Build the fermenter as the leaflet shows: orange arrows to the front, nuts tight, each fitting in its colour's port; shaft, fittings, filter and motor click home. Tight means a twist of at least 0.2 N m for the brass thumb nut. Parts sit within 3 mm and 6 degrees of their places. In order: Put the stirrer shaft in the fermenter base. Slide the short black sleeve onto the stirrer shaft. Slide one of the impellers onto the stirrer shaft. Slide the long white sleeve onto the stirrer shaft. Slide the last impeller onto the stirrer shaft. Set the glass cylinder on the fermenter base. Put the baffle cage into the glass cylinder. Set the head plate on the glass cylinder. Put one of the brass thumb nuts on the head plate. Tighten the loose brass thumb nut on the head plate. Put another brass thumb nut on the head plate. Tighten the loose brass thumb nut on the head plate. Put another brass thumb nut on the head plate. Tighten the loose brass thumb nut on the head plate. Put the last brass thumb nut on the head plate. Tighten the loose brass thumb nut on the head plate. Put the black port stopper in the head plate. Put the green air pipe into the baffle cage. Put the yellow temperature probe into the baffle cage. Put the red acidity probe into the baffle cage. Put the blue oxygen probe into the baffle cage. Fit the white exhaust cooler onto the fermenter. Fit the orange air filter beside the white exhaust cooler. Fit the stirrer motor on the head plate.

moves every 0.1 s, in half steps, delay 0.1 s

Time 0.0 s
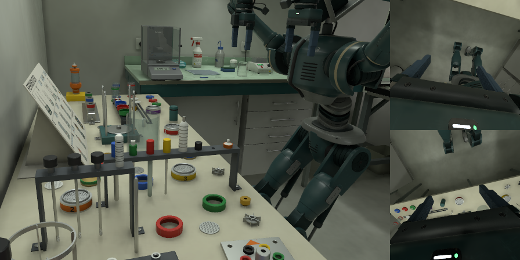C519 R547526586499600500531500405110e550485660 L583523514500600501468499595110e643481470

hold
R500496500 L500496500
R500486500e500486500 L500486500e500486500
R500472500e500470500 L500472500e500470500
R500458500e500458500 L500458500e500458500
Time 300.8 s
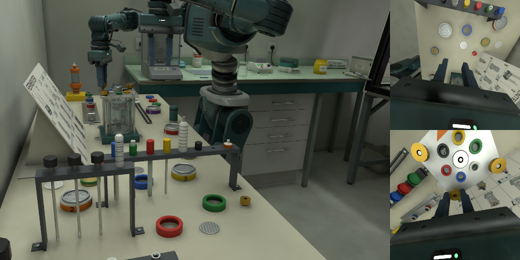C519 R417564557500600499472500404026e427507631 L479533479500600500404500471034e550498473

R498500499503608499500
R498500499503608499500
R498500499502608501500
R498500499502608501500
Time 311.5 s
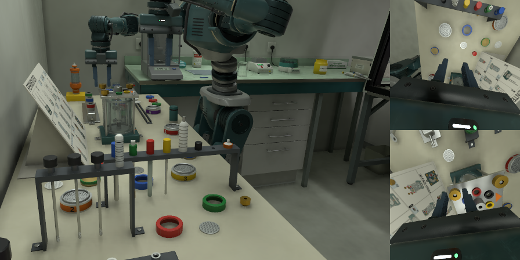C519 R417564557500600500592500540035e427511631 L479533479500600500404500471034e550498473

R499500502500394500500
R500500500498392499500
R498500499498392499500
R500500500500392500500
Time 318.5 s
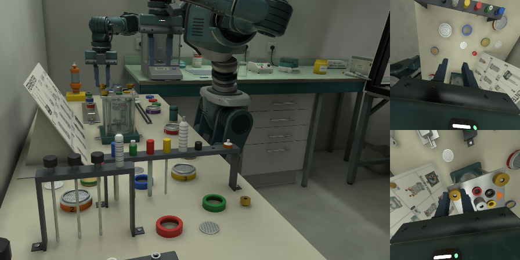C519 R417565557500600500598500520026e427511631 L479533479500600500404500471034e550498473

hold
hold
R501500498500492500500
R501500498500456500500
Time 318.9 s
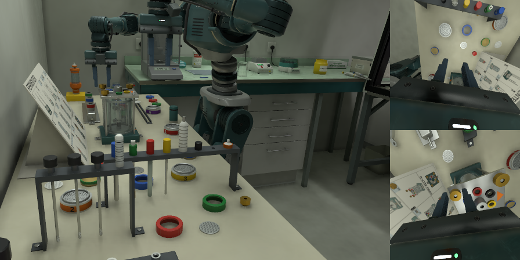C519 R417565557501600500598499520034e427511631 L479533479500600500404500471034e550498473

R500500500500416500500
R500500500500396500500
R500500500499394502500
R500500500498392499500
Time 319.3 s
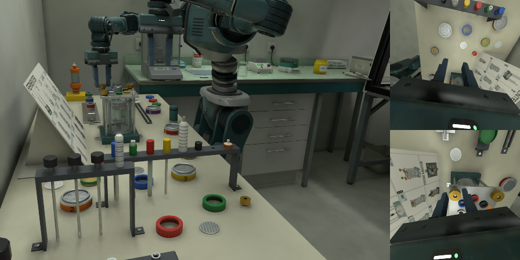C519 R417565557500600500570500572034e427510631 L479533479500600500404500471034e550498473

R500500500498392499500
R500500500500392500500
R500500500500392500500
R500500500500392500500
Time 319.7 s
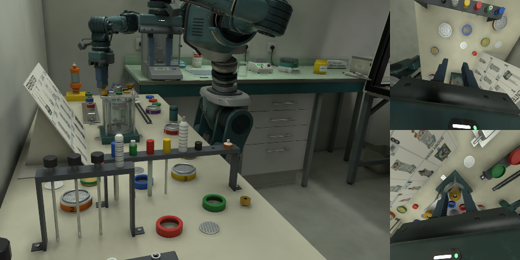C519 R417565557500600500498500600034e427509631 L479533479500600500404500471034e550498473

R500500500498392499500
R500500500498392499500
R500500500497392501500
R500500500499392502500
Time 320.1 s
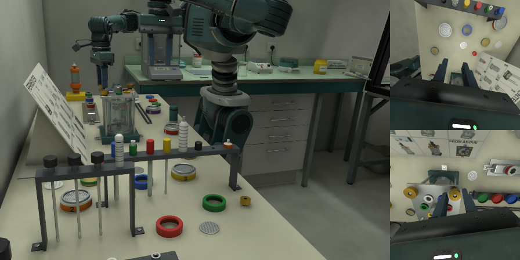C519 R417565557501600500428500569034e427508631 L479533479500600500404500471034e550498473

R500500500500394500500
R500500500500394500500
R500500500500392500500
R500500500500392500500
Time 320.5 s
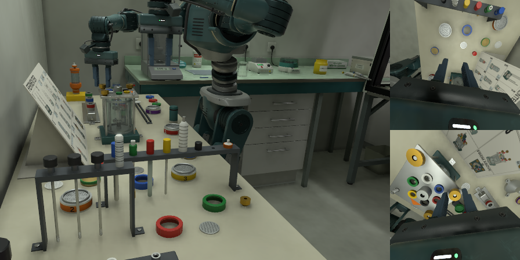C519 R417565557500600500400500499034e427507631 L479533479500600500404500471034e550498473

R500500500498392499500
R500500500498392499500
R500500500500392500500
R500500500500392500500
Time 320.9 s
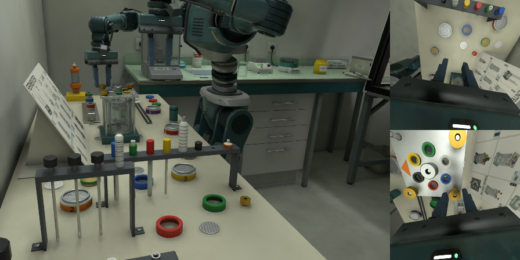C519 R417565557500600500430500428034e427507631 L479533479500600500404500471034e550498473

R500498500500392500500
R500498500498392499500
R500500500498392499500
R498502499500392500500
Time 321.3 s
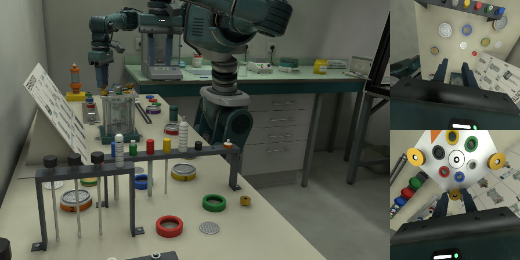C519 R417565557501600500502500400034e427506631 L479533479500600500404500471034e550498473

R498500499500392500500
R500500500500392500500
R499500502500400500500
R500500500500436500500
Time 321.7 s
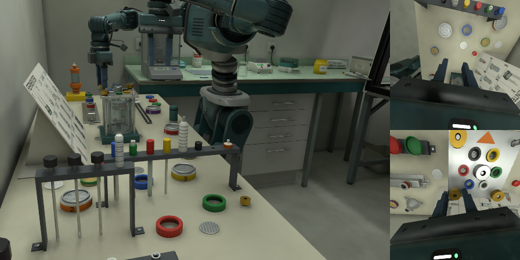C519 R417565557500600500572500430034e427506631 L479533479500600500404500471034e550498473

R500500500
R502500501500496500500
hold
R500500500
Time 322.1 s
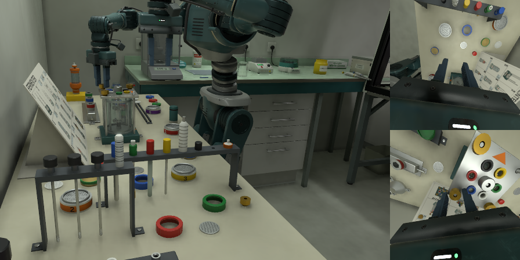C519 R417565557500600500584500445034e427506631 L479533479500600500404500471034e550498473

R500500500500500500466
hold
R500500500
hold
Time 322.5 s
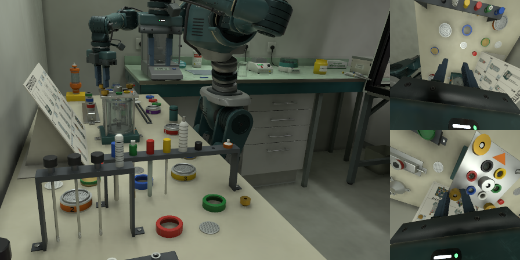C519 R417565557500600500584500445026e427506631 L479533479500600500404500471034e550498473

R498500499500508500500
R498500499500544500500
R498500499500584500500
R498500499500604500500
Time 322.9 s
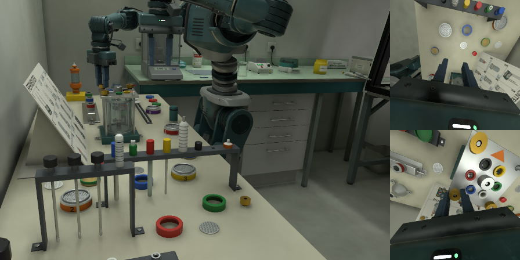C519 R417565557500600500571500429026e427506631 L479533479500600500404500471034e550498473

R498500499502608501500
R497500501502608501500
R498500499502610501500
R498500499502610501500
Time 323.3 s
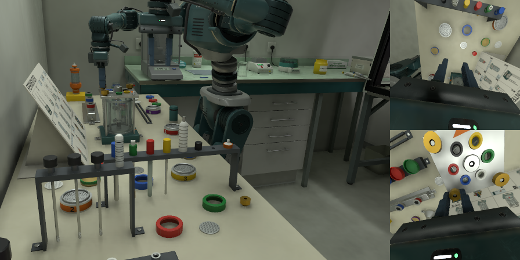C519 R417565557500600500501500400026e427506631 L479533479500600500404500471034e550498473

R498500499502608501500
R498500499502608501500
R498500499500608500500
R498500499500608500500
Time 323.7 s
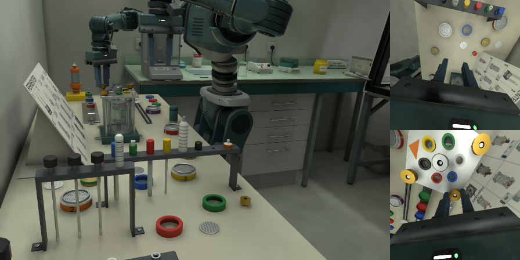C519 R417565557500600500429500429026e427507631 L479533479500600500404500471034e550498473

R498500499500608500500e501510498
R498500499501608498500
R498500499501608498500
R498500499500610500500
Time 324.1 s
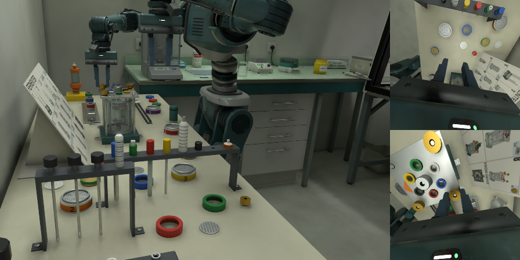C519 R417565557500600500400500499026e427508631 L479533479500600500404500471034e550497473

R498500499500610500500
R498500499500608500500
R498500499500608500500
R498500499500608500500
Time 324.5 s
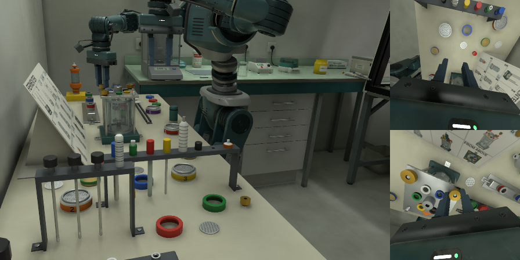C519 R417565557500600500429500571026e427509631 L479533479500600500404500471034e550497473

R498500499500608500500
R498500499502608501500
R498500499503608499500
R498500499501608498500
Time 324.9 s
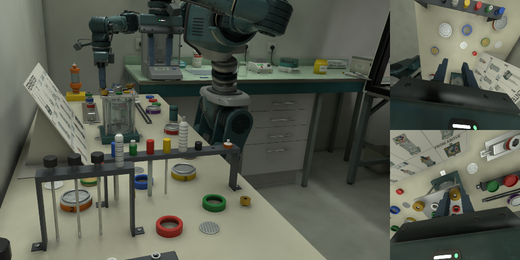C519 R417565557500600500500500600026e427510631 L479533479500600500404500471034e550497473

R500500500500608500500
R500500500502608501500
R500500500502608501500
R498500499502608501500
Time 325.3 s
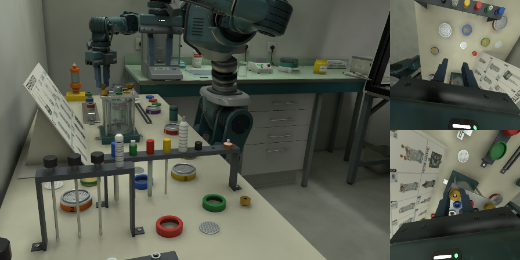C519 R417565557500600500571500571026e427511631 L479533479500600500404500471034e550497473

R498500499501600498500
R500500500500564500500
hold
R500500500500504500500
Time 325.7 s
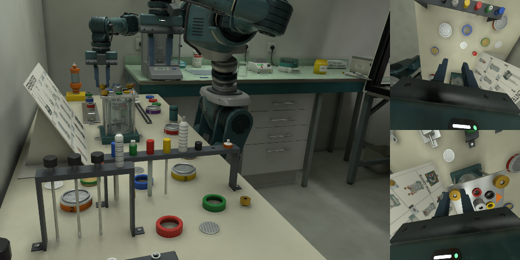C519 R417565557500600500598500521026e427512631 L479533479500600500404500471034e550497473

hold
R498500499500500500510
R500500500500500500509
R500500500
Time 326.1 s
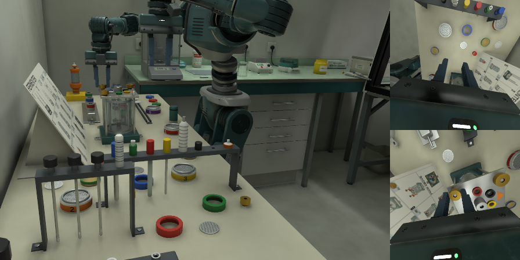C519 R417565557500600500598500520035e427512631 L479533479500600500404500471034e550497473

hold
R500500500500492500500
R500500500500456500500
R500500500500418500500
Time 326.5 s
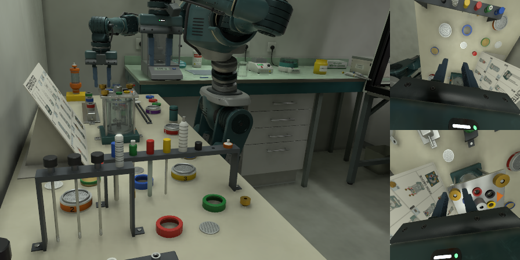C519 R417565557500600500595500532035e427511631 L479533479500600500404500471034e550497473

R500500500498398499500
R500500500498392499500
R500500500500392500500
R500500500500392500500
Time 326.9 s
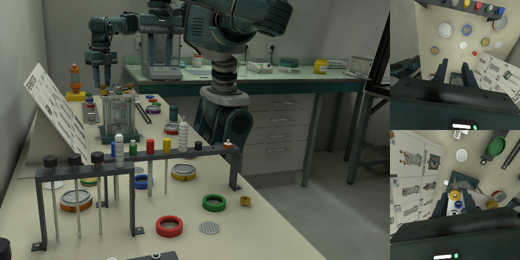C519 R417565557500600500546500589035e427510631 L479533479500600500404500471034e550497473

R500500500500392500500
R500500500500392500500
R500500500498392499500
R500500500498392499500
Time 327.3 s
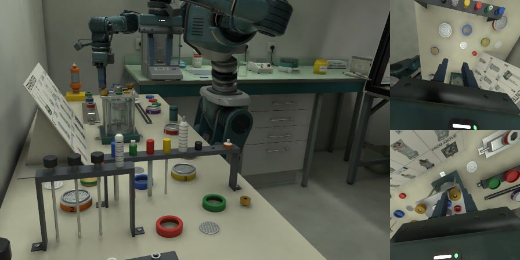C519 R417565557501600500469500595035e427509631 L479533479500600500404500471034e550497473

R500500500499392502500
R500500500499392502500
R498500499500392500500
R500500500500392500500
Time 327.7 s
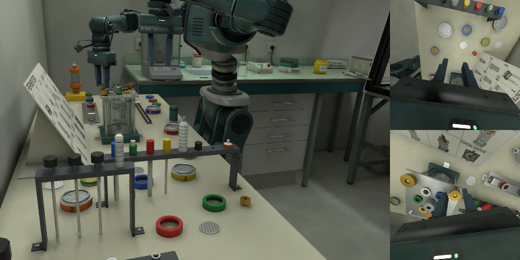C519 R417565557500600500411500546035e427508631 L479533479500600500404500471034e550497473

R500500500498392499500
R500500500498392499500
R499500502500394500500
R500500500500392500500
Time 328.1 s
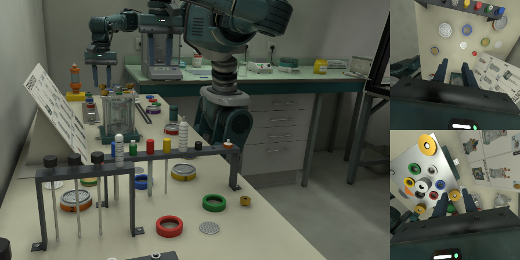C519 R417565557500600500405500470035e427507631 L479533479500600500404500471034e550497473

R500500500500392500500
R500500500500392500500
R500500500500392500500
R501500498498400499500
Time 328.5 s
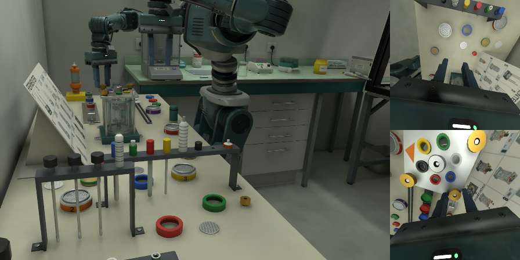C519 R417565557500600500454500411035e427507631 L479533479500600500404500471034e550497473

R500500500498436499500
R500500500500476500500
hold
hold
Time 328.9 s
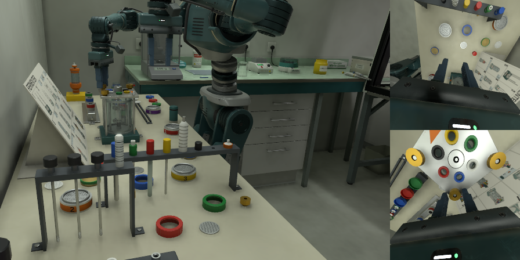C519 R417565557500600500481500402035e427506631 L479533479500600500404500471034e550497473

R500500500500500500466
hold
hold
hold
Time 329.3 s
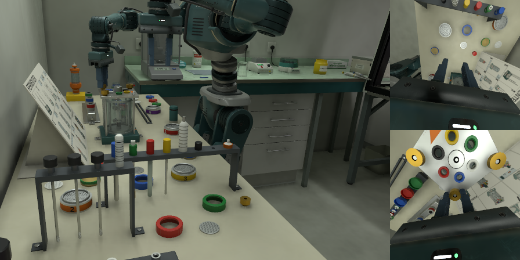C519 R417565557500600500481500402026e427506631 L479533479500600500404500471034e550497473

R500500500500508500500
R500500500500544500500
R500500500500582500500
R500500500500604500500
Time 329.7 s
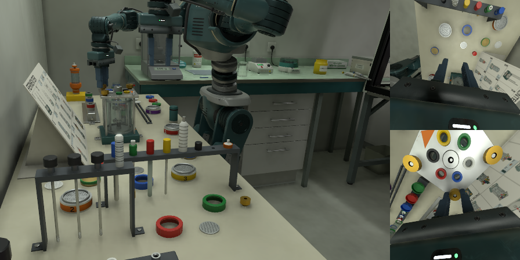C519 R417565557500600500453500412025e427507631 L479533479500600500404500471034e550497473

R498500499500608500500
R498500499500608500500
R498500499503608499500
R498500499503608499500
